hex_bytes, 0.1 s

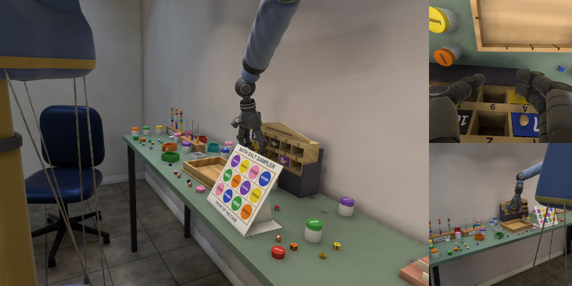R 174 330 1139, 22 97 13, -50 0 87, 59, tips 0 -41 177, 15 40 178, -15 40 178. Base. Camera 442, 1 26 97, 100 -4 0

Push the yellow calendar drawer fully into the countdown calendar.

8008008008008008009D1800800800800800800800800800800800800
